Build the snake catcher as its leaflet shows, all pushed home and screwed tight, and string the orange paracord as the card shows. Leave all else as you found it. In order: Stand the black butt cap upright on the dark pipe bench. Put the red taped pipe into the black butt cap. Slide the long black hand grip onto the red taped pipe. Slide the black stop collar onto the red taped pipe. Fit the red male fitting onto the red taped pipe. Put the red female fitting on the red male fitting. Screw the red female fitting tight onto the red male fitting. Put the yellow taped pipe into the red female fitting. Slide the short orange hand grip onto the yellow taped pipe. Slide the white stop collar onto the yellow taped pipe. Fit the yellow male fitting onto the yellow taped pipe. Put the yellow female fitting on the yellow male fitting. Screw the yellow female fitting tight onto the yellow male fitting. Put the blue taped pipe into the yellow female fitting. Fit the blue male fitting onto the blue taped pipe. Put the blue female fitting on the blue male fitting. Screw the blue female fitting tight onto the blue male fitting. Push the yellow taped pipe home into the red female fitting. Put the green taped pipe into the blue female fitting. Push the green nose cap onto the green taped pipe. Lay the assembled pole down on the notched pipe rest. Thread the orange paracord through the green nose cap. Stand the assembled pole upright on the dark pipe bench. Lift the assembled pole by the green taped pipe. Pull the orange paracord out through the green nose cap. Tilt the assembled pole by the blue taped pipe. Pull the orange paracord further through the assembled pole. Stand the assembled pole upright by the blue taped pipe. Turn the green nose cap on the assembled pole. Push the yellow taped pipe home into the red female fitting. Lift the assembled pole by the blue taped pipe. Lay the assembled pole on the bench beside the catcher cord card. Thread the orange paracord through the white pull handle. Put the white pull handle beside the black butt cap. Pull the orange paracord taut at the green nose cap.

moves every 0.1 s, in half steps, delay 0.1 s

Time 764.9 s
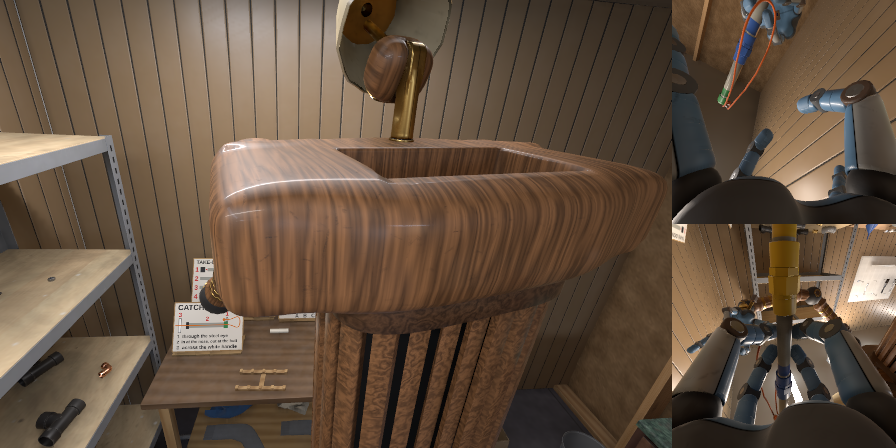C523 R545664544407498464527429435029t500476678i525501678m501524678r477499678e624659465 L497637565598496521500598520056t500538668i646500658m500463669r354500657e421644445

hold
hold
hold
hold
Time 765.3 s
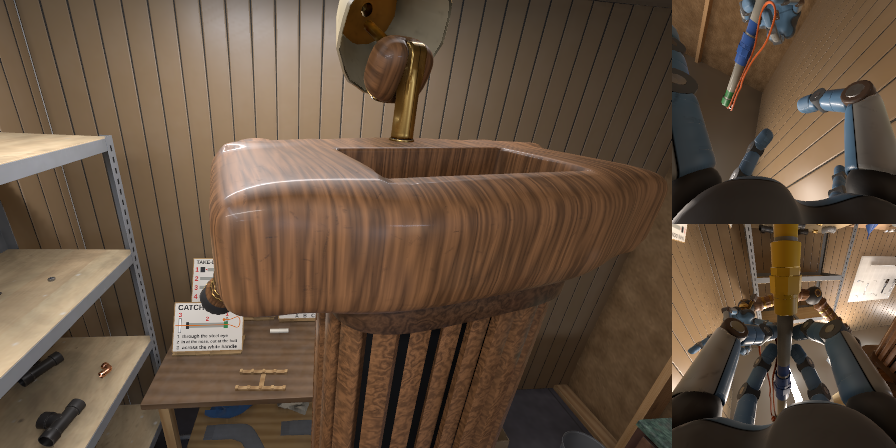C523 R545664544407498464527429435028t500476678i524502678m502523678r477497678e624659465 L497637564598495521500598521056t500538668i646500658m500463669r354500657e422644444

hold
hold
hold
Lt500506505i497500503m500493504r503500504
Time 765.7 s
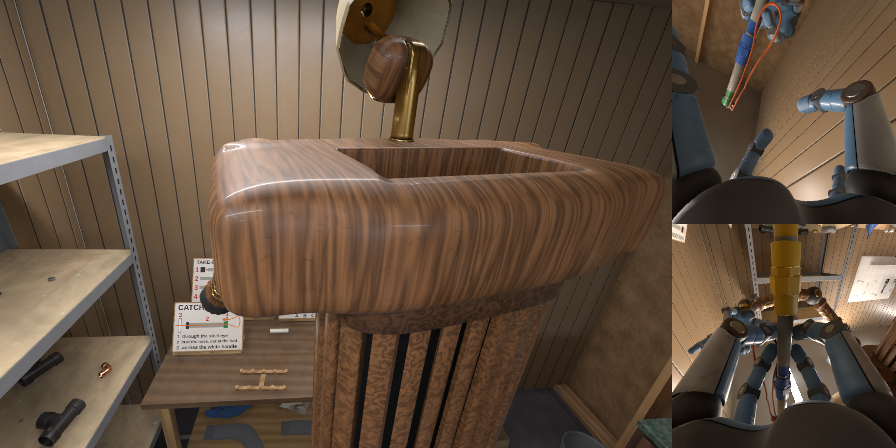C523 R545664544407498464527429435028t500476678i524502678m502523678r478497678e624659465 L497637564598495521500598521056t500538668i646500658m500463669r354500657e422644444

Lt500526512i486500510m500473511r513500510
Lt500549514i474500517m500448513r526500517
Lt500561506i469500517m500443507r531500518
Lt500545499i476500511m500452499r524500512
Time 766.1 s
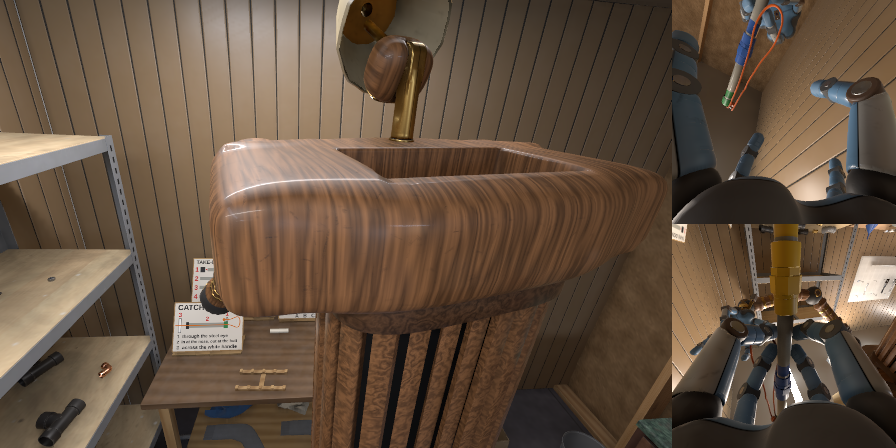C523 R545664544407498464527429435028t500476678i524502678m502523678r478497678e624659465 L497637564598495521500598521127t500574682i628500670m500427682r371500670e422644444

Li487500506r514500506
Lt500510497
Lt500505499
hold
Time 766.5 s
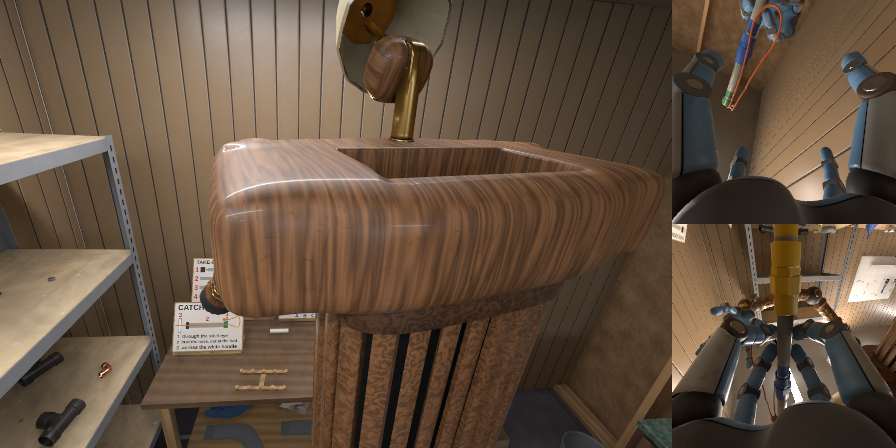C523 R545664544407498464527429435028t500476678i524502678m502523678r478497678e624659465 L497637564598495521500598521195t500609679i611500679m500391679r390500678e422644444

L499500494498500501500t500489501i495500500m500504500r505500501
L500508491490500498500t500486500i490500500m500510500r511500500
L502516486482500493500t500488500i489500500m500512500r513500500
L506526480471500489500t500493500i489500500m500511500r511500500
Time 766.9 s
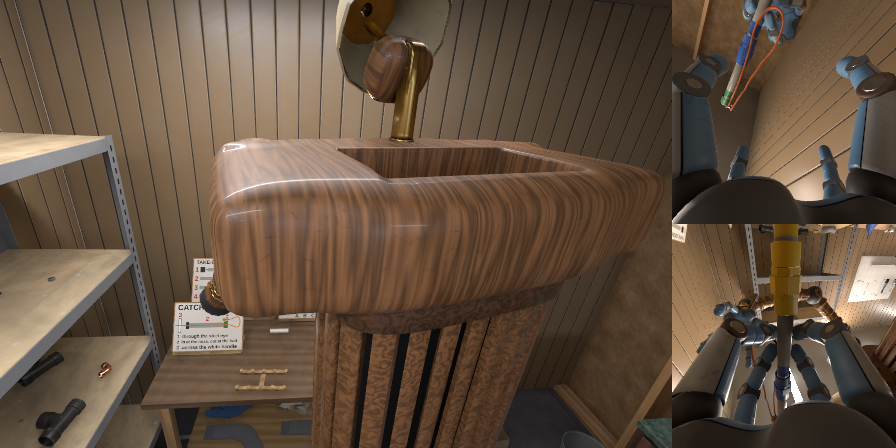C523 R545664544407498464527429435028t500476678i524502678m502523678r478497678e624659465 L497639564597495522502599516182t500599679i603500679m500398679r398500679e422645444

L509532476461500487500t500495500i489500500m500511500r511500500
L508538474456500485500t500495500i489500500m500511500r512500500e504516479
L507538473456500485500t500495500i489500500m500511500r512500500
L509540472454500485500t500494500i489500500m500511500r512500500
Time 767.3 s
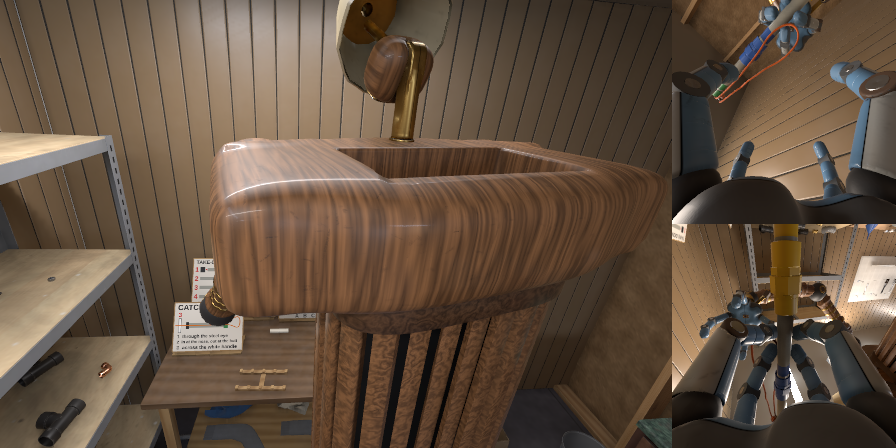C523 R545664544407498464527429435028t500476678i524502678m502523678r478497678e624659465 L499646559597492524512598485161t500592679i589500679m500411679r412500679e423650438

L509540472454500485500t500493500i489500500m500511500r512500500
L509540472456500485500t500492500i489500500m500511500r512500500
L507538473456500485500t500491500i489500500m500512500r512500500e505516476
L509538472454502485500t500491500i489500500m500512500r512500500
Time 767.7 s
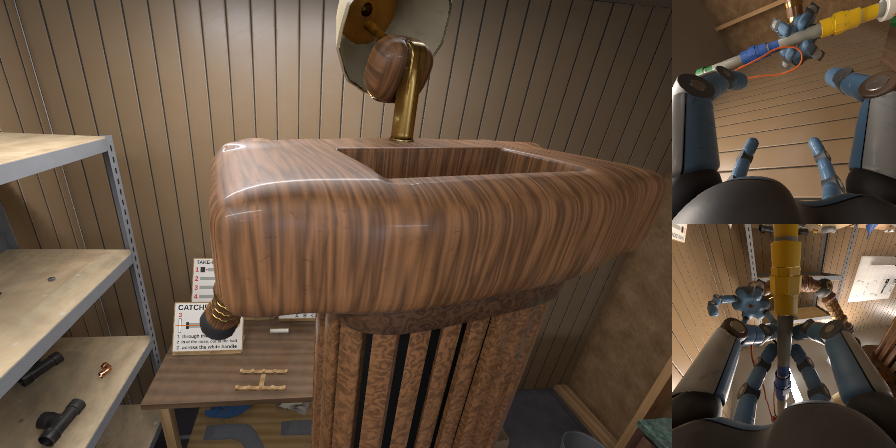C523 R545664544407498464527429435028t500476678i524502678m502523678r478497678e624659465 L502655554596490528523585452140t500584679i577500679m500424679r426500679e426655431

L507538473454500485500t500491500i488500500m500512500r512500500
L510538474456500485500t500491500i488500500m500512500r512500500
L510540474457500486500t500491500i488500500m500512500r512500500e505512478
L509540472455500487500t500489500i488500500m500512500r512500500
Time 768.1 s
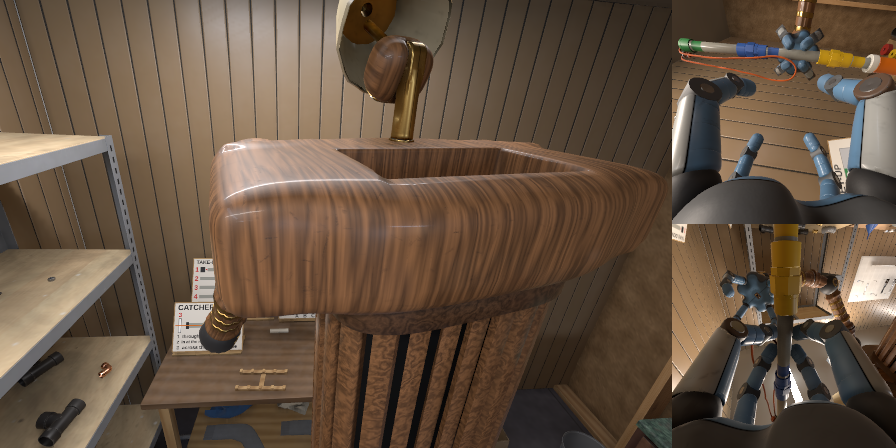C523 R545664544407498464527429435028t500476678i524502678m502523678r478497678e624659465 L504664549594489531531559426114t500572679i563500679m500438679r440500679e428660424

L509538472454500485500t500488500i487500500m500513500r512500500
L509538472456500485500t500488500i487500500m500513500r511500500
L509538472456500485500t500487500i494500500m500506500r505500500e504510481
L507538473454500485500t500487500i494500500m500505500r504500500
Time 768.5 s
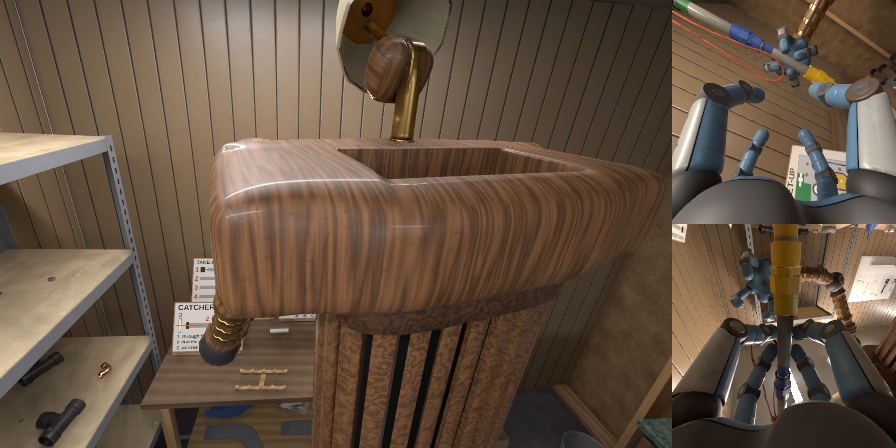C523 R545664544407498464527429435028t500476678i524502678m502523678r478497678e624659465 L506673544593491535537526411085t500558679i548500679m500453679r454500679e430664416

L507538473454500485500i498500500m500502500r501500500
L509538472454502485500t500497498i492500498m500507498r507500498
L510538474454502485500t500497500i498500500m500501500r501500500
L508538474456500485500t500497499i497500499m500503499r503500499e500504485
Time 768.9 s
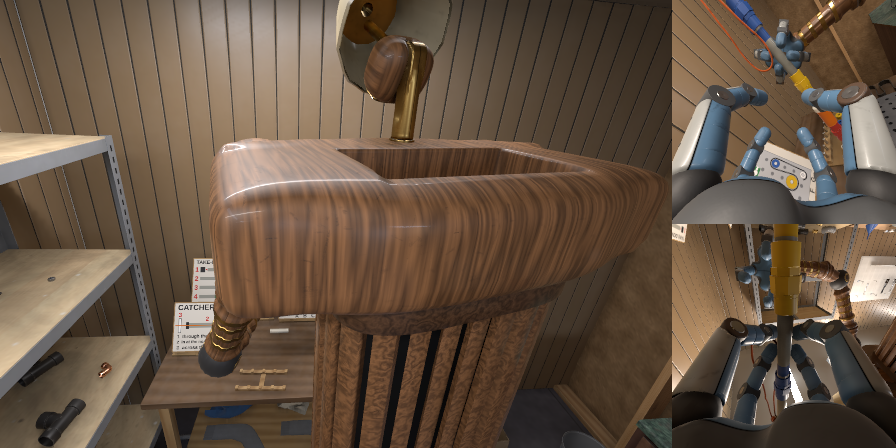C523 R545664544407498464527429435028t500476678i524502678m502523678r478497678e624659465 L508682538592493538537488408070t500548678i543500678m500458678r458500678e432666410

L510540474456500485500t500493499i494500498m500506498r505500498
L510540474454500485500t500498500i501500500m500498500r498500500
L515542476455500487500r497500501
L522550481457500486500
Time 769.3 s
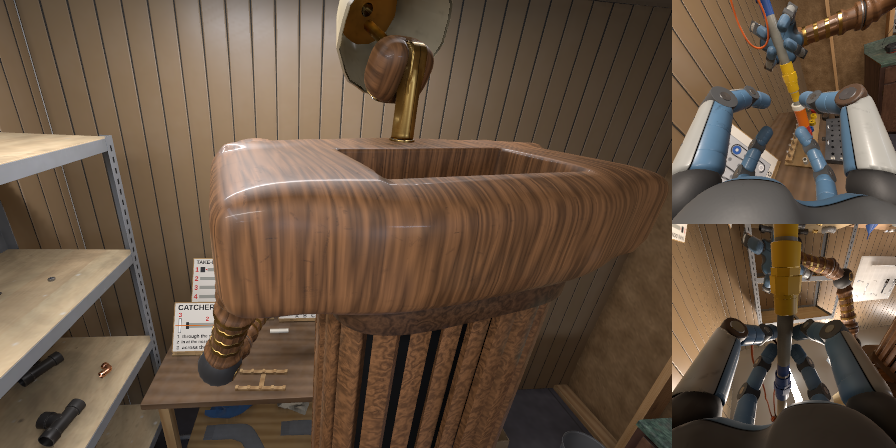C523 R545664544407498464527429435028t500476678i524502678m502523678r478497678e624659465 L511692533591497540534453419063t500543678i540500678m500460678r460500677e434668405

L529554487461500487500e504498514
L540552495472502491500
L542550505483500497500
L542546512491500500500
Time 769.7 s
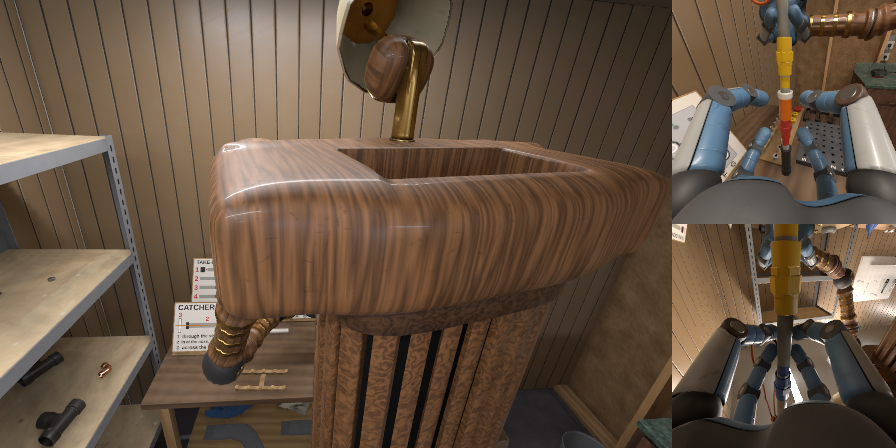C523 R545664544407498464527429435027t500476678i524502678m502523678r478497678e624659465 L519704532592499540529431434068t500544679i543500678m500456678r457500679e436668406

L541540514
L535534515
L526524510
L512510503
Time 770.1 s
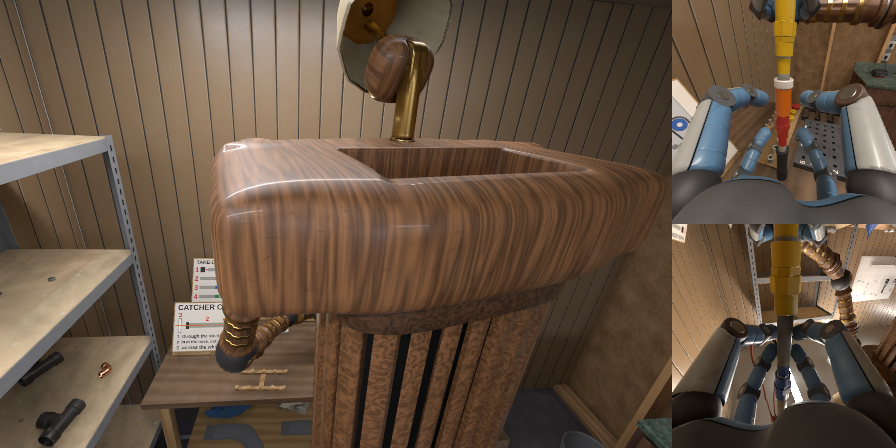C523 R545664544407498464527429435027t500476678i524502678m502523678r478497678e624659465 L528713536592500540528429435068t500544679i543500678m500456678r457500679e441668415

hold
L496498495
hold
hold
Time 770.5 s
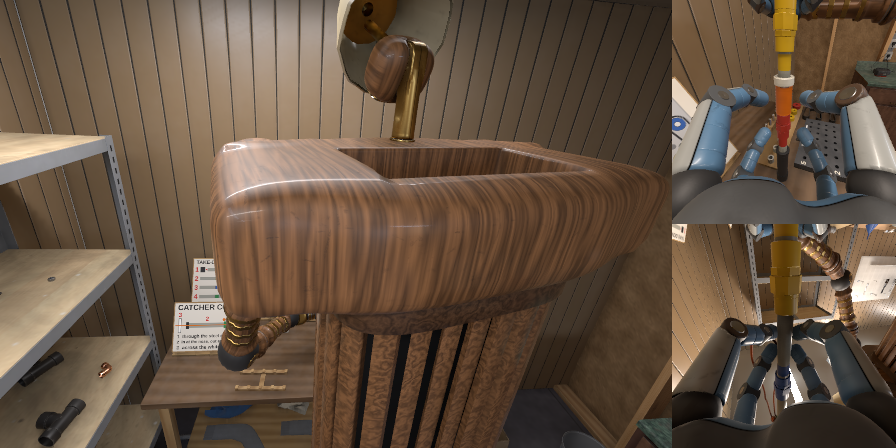C523 R545664544407498464527429435027t500476678i524502678m502523678r478497678e624659465 L529714536591500540529429436068t500544679i543500678m500456678r457500679e442668416

hold
L499498498
L497498499
hold
hold
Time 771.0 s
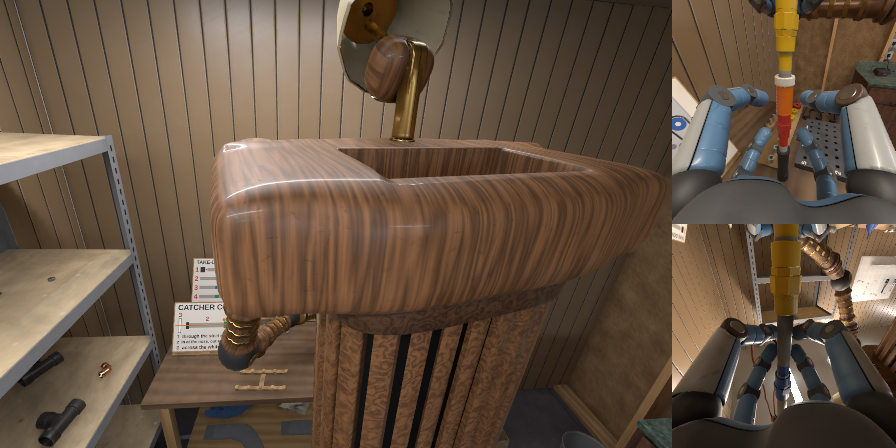C523 R545664544407498464527429435027t500476678i524502678m502523678r478497678e624659465 L528714537591500540529429436068t500544679i543500678m500456678r457500679e442667416

L504498498
R498500496502500499500 L509496500
R497500497 L514496502
R495498498502500499500 L518498507
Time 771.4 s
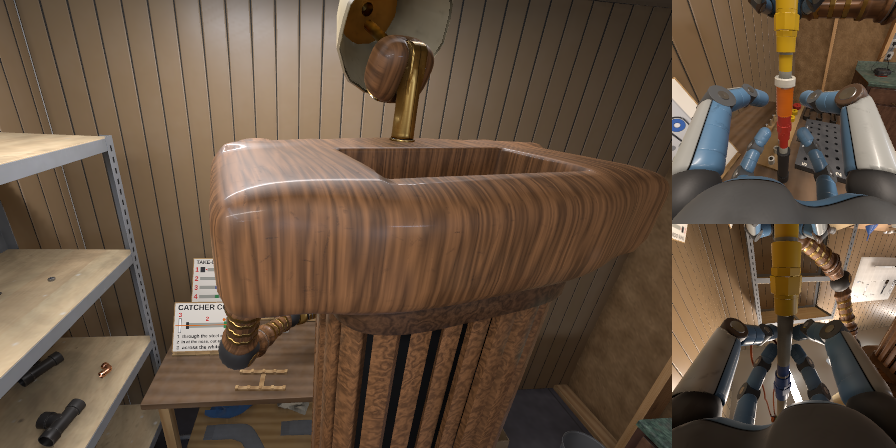C523 R545664544407498464527430434027t500477678i524503678m502523678r478497678e624659465 L530714537591500540529429436068t500544679i543500678m500456678r457500679e442667417

R495498498 L522498510
R495500498502500499500 L522496510
R494498496504500498500 L524498509
R494498496 L524496509e508492527
